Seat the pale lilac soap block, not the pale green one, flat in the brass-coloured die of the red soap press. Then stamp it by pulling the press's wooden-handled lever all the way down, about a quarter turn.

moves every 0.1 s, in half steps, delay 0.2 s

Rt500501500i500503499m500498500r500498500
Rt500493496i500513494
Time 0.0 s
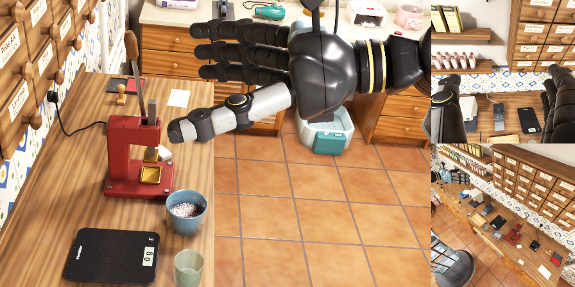C537 R500568368405528511511500599152t500408676i530590678m500590678r470590678e612463423

Rt500499499m500493502r500482506
Rt500501500m500492502r500482505
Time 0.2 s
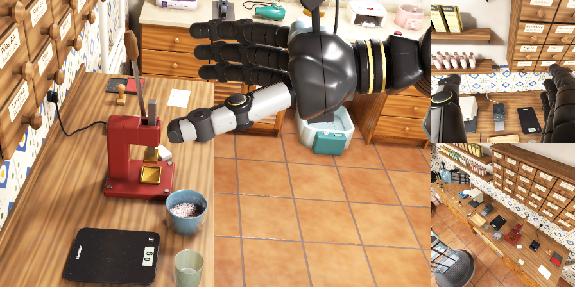C537 R500568368405528511511500599152t500406675i530597675m500588678r470588679e612463423

Rt500504501r500482505
Rt500504501m500494501r500481503
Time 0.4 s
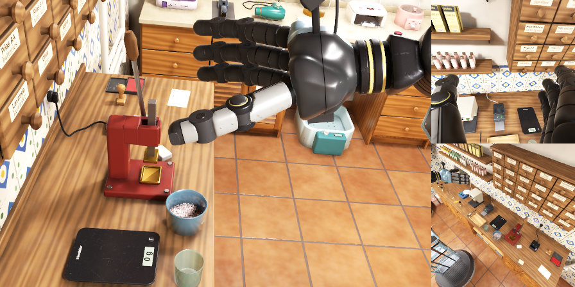C537 R500568368405528511511500599152t500406675i530602673m500584680r470577682e612463423

Rt500504501m500495500r500481502
Rt500504501m500495500r500481501
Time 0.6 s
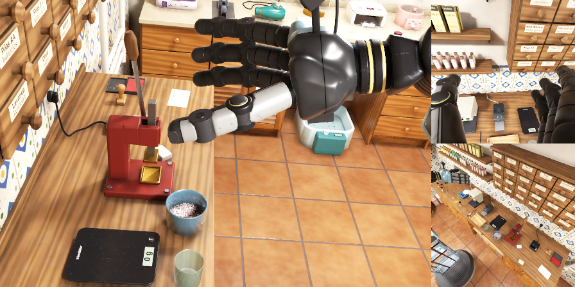C537 R500568368405528511511500599148t500409675i530603672m500580680r470567684e612463423

Rt500505501m500495500r500481500
Rt500505501m500494500r500482499
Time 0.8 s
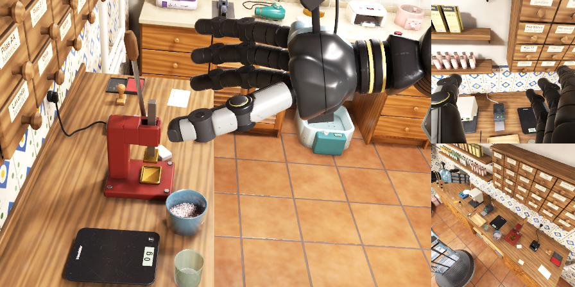C537 R500568368405528511511500599141t500412676i530603672m500576680r470552685e612463423

Rt500506501m500494500r500482499
Rt500507501m500494500r500482498
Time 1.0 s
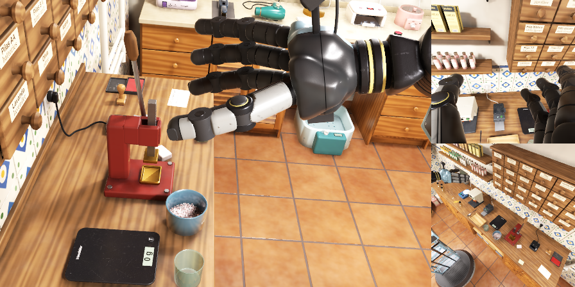C537 R500568368405528511511500599136t500414677i530603672m500573680r470543685e612463423

Rt500507501m500494500r500482497
Rt500508501m500494500r500482496
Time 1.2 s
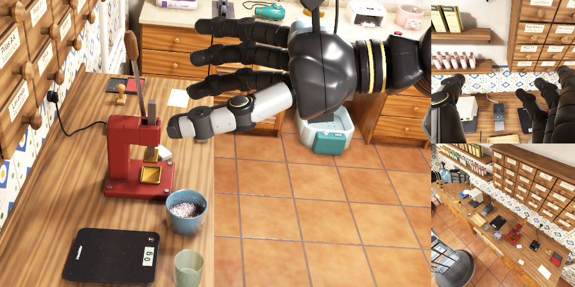C537 R500568368405528511511500599128t500418677i530603672m500570680r470533684e612463423

R500502500t500508500m500495499r500483495
R500508500t500508500m500495499r500483494e500508500
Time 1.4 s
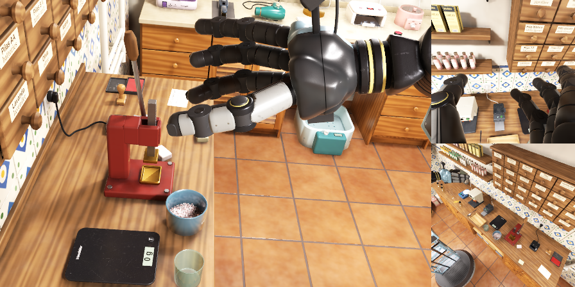C537 R500568368405528511511500599119t500423678i530603672m500565680r470519681e612463423

R502518500t500508500m500495499r500484494e502518500
R502526500t500509500m500495499r500484493e502528500
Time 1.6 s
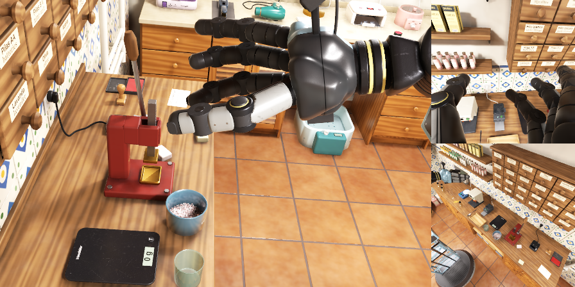C537 R500569368405528511511500599110t500428678i530603672m500562680r470509678e612464423

R500532500t500510499m500495499r500485492e502534500
R500540500t500510499m500497499r500485491e498540500
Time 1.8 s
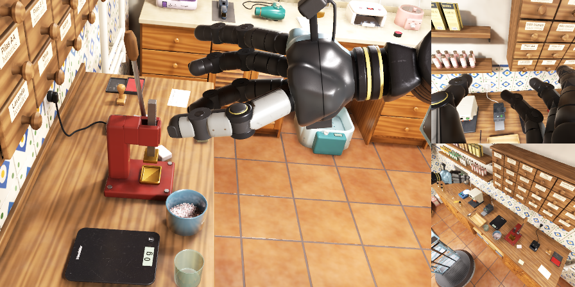C537 R500572367405528511511500599105t500431678i530603672m500560679r470501675e612466423

R500548500t500510498r500486491e492546501
R500550500t500508499r500489492e490548502
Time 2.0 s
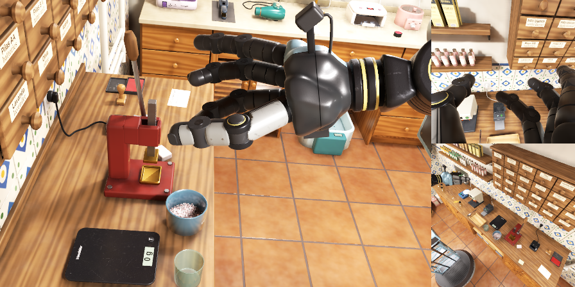C537 R500577367405528511511500599095t500439677i530603672m500557678r470490668e612471423

R502548502t500505499r500493493e494546501
R502542502r500496495e500542500
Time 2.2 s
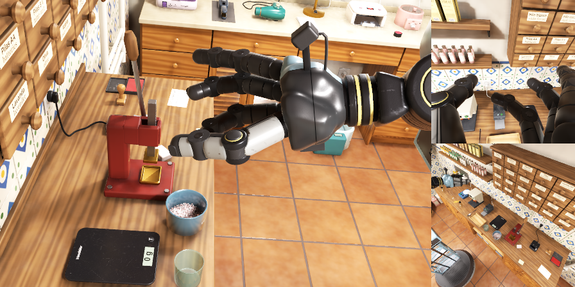C537 R500583367405528511511500599090t500443677i530603672m500557678r470483663e610476424

R502540500r500497495e500540500
R500542500r500497495e498542500
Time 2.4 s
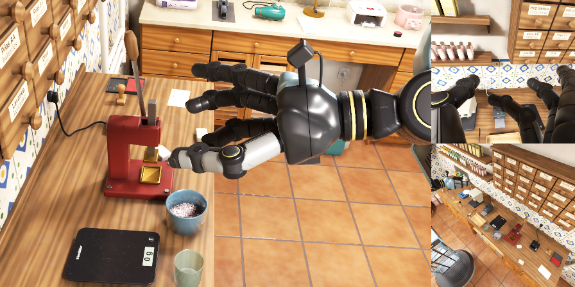C537 R500586368405528511511500599089t500444676i530603672m500557678r470481660e610481424

R500540500r500497495e502540500
R500540500r500498495e502540500
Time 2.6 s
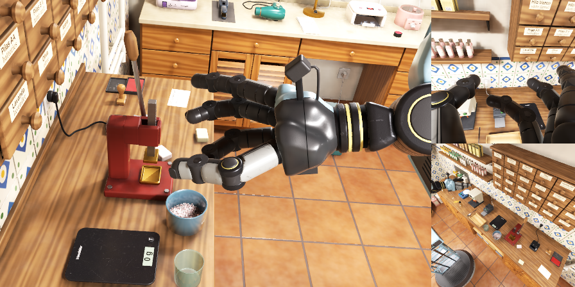C537 R500591368405528511511500599088t500445676i530603672m500557678r470480657e610485424

R502538500r500498495e502540500
R502542500r500498495e498542500
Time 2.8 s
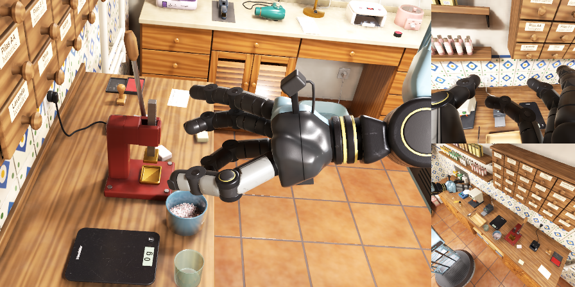C537 R500596368405528511511500599088t500445676i530603672m500557678r470478653e610490424

R500542500r500498495e500542500
R500540500r500499495e504540499
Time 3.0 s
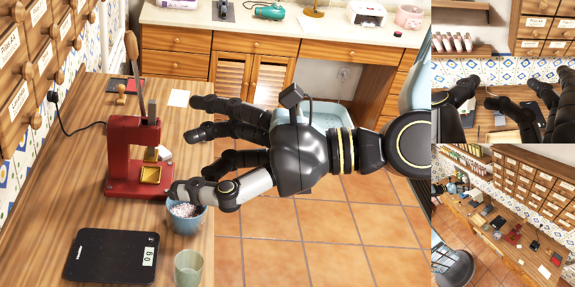C537 R500601368405528511511500599088t500445676i530603672m500557678r470476650e610494424

R502540500r500499495e502542500
R502542500r500499495e498544502
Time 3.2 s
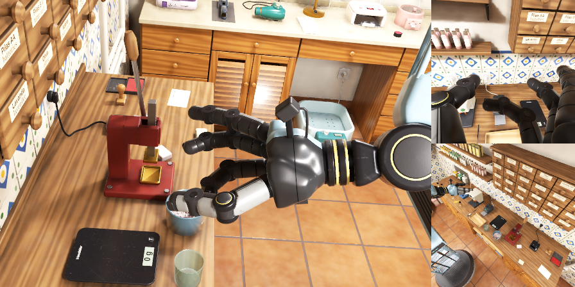C537 R500605368405528511511500599088t500445676i530603672m500557678r470475647e610499424

R500542500r500499495e500542500
R500542500r500499495e500542500
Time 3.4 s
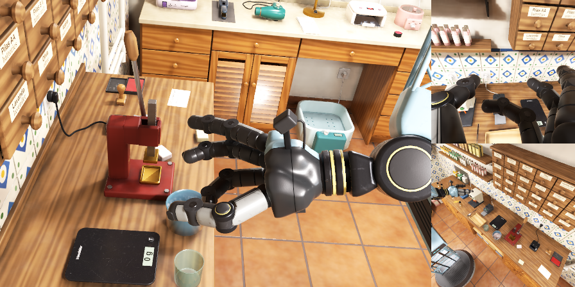C537 R500609367405528511511500599088t500445676i530603672m500557678r470475645e610503424

R502542500r500499495e500542500
R502542502r500499495e500542500
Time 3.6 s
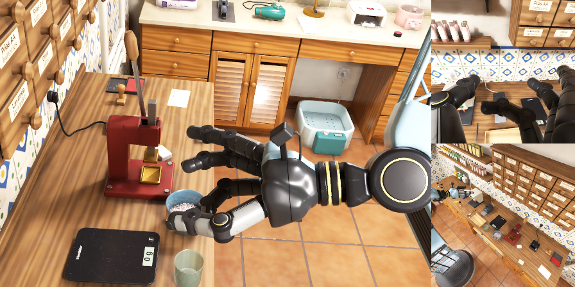C537 R500614367405528511511500599088t500445676i530603672m500557678r470474641e610508424

R500540500r500499495e502540500
R500538500r500500495e502540500
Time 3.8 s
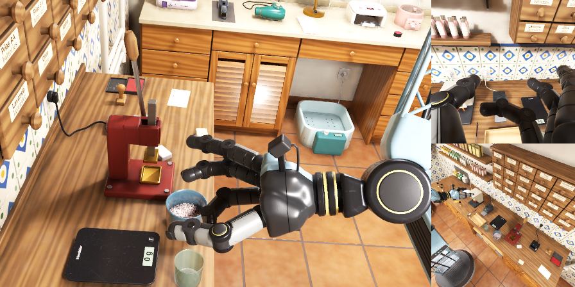C537 R500618368405528511511500599088t500445676i530603672m500557678r470474638e610512424

R500540500r500500495e500540500
R502540500r500500495e500540500
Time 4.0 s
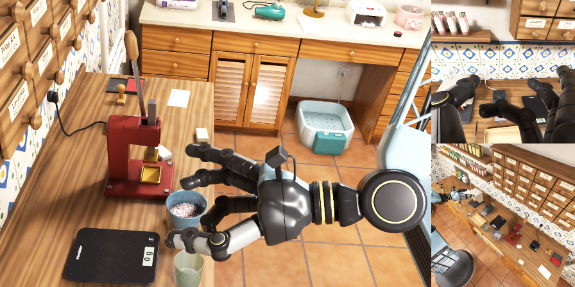C537 R500623368405528511511500599088t500445676i530603672m500557678r470473634e610517424

R500538500r500500495e502540500
R500538500r500500495e502540500
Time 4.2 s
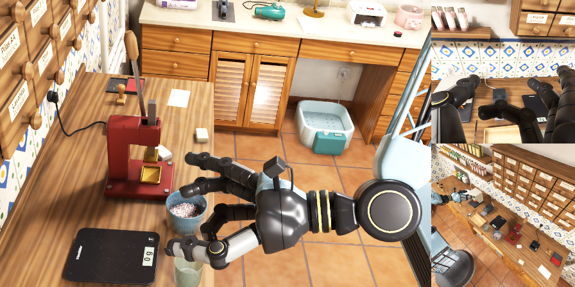C537 R500627367405528511511500599088t500445676i530603672m500557678r470473632e610521424

R502540500r500500495e502540500
R502536500r500500495e506538499
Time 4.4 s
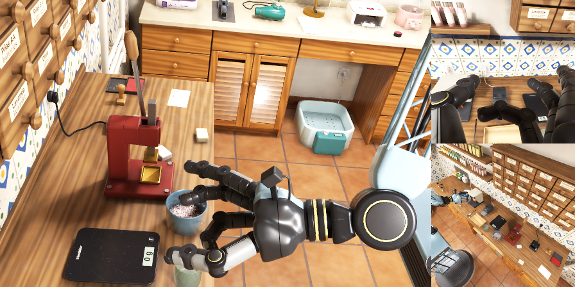C537 R500631368405528511511500599088t500445676i530603672m500557678r470473629e610525424

R500528500r500501495e514534497
R500518500r500501495e510524498
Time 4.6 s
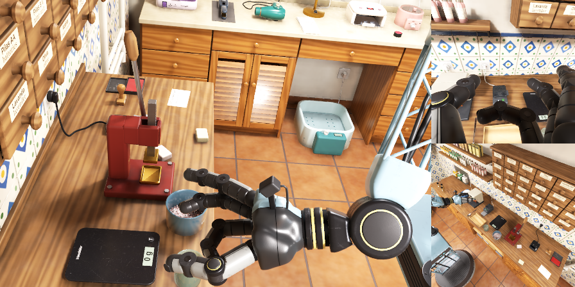C537 R500636367405528511511500599088t500445676i530603672m500557678r470474625e611530424

R502510500r500501495e504512499
hold
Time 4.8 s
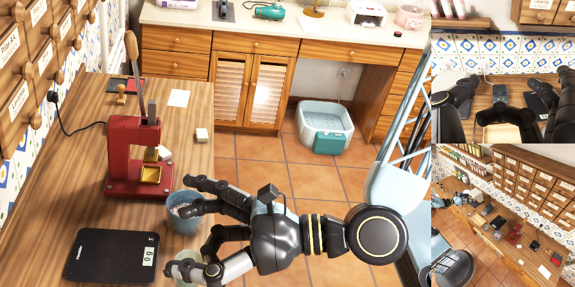C537 R500638367404528511511500599088t500445676i530603672m500557678r470474621e612533423

hold
hold
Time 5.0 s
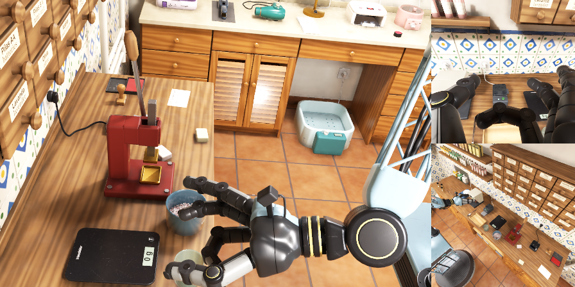C537 R500638367405528511511500599088t500445676i530603672m500557678r470475619e612533423

R499504516504500497500
R500510535507500493500
R502514553510500488500
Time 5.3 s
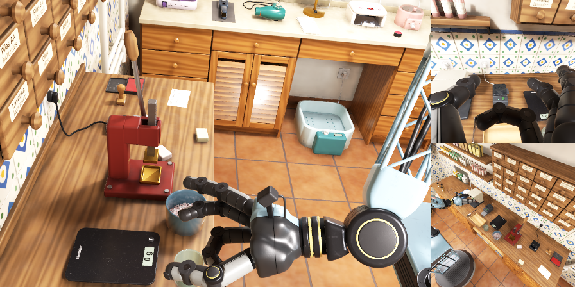C537 R500638368405528511511499599088t500445676i530603672m500557678r470475619e613533424

R500516565512502486500
R499520580513502483500
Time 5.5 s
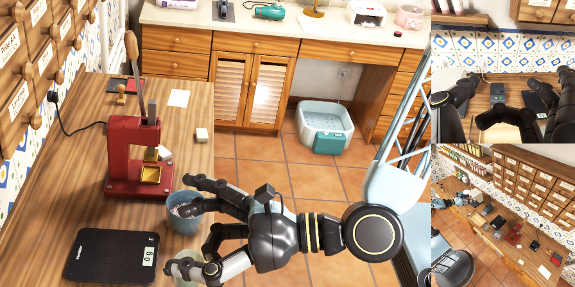C537 R500640374406532512511494599088t500445676i530603672m500557678r470475619e616531424

R499524594512500479500
R501526602510500476500
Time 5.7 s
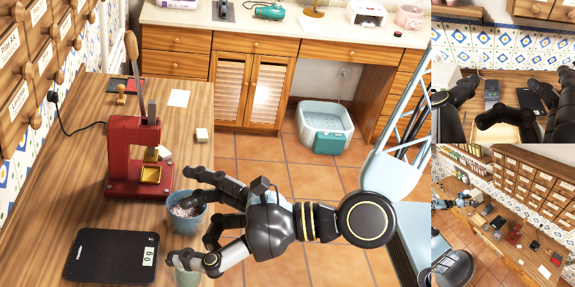C537 R500642382408537514511489599088t500445676i530603672m500557678r470475619e619530426

R499526606508502476500
R497528606506502477500
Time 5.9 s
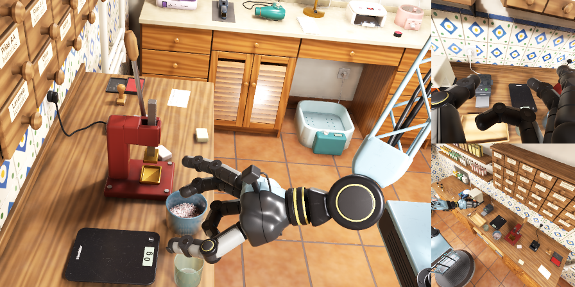C537 R500645393411544516510484598088t500445676i530603672m500557678r470475619e624528427

R497528606504502477500
R497526606500500478500
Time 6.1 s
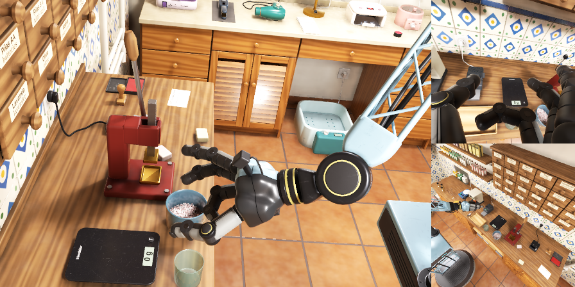C537 R500648405416551518509481598088t500445676i530603672m500557678r470475619e627527429

R500526608498500478500
R498528610494500479500
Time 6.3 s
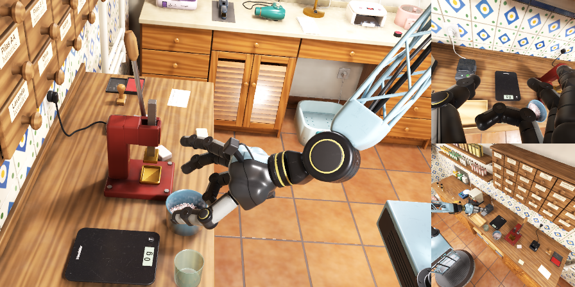C537 R499651416420557518507480598088t500445676i530603672m500557678r470475619e629527431

R498528608492500481500
R498528608491498483500
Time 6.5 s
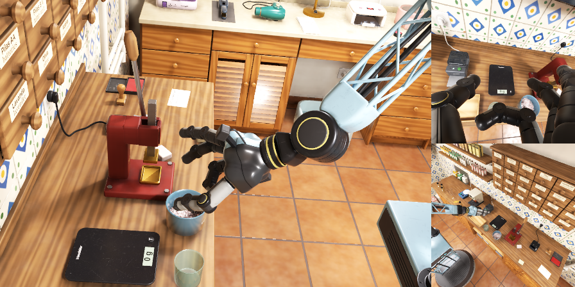C537 R499654425424562517506480598088t500445676i530603672m500557678r470475619e630527434

R500528608489498484500
R500528610487498486500
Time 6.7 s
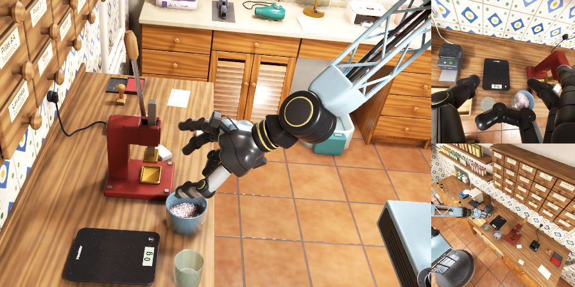C537 R499658439429569514504484599088t500445676i530603672m500557678r470475619e630528438

R497526606486496490500
R498528610486494492500
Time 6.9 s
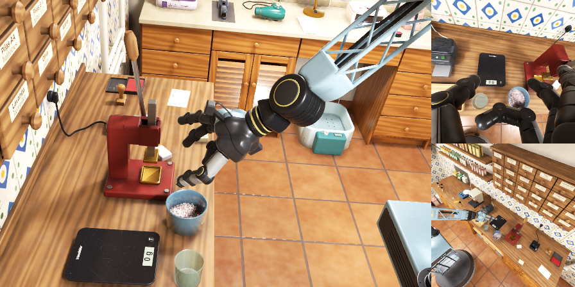C537 R499661451433573510502489599088t500445676i530603672m500557678r470475619e629530441

R500530612484494493500
R500530608485494495500
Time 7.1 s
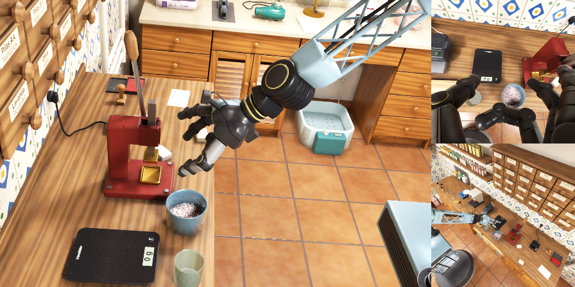C537 R499664463435576504500494600088t500445676i530603672m500557678r470475619e628532447

R500530608485492497500
R500532612486490501500
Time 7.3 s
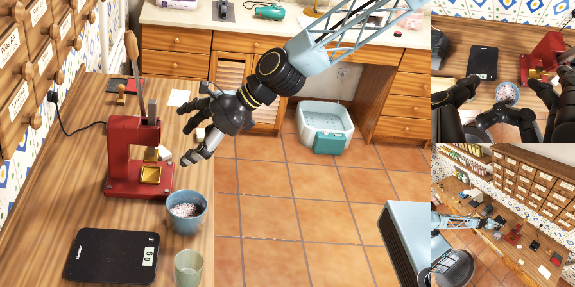C537 R499667471436577499498499600088t500445676i530603672m500557678r470475619e626536454

R500532610484490503500
R498536608487488505500
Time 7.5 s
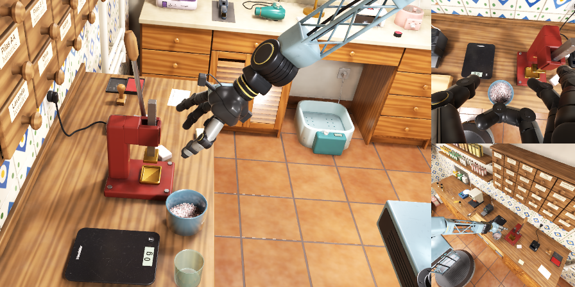C537 R499670483437578493494504600088t500445676i530603672m500557678r470475619e625541464

R495540605487488506500e491570593
R493546603487486508500
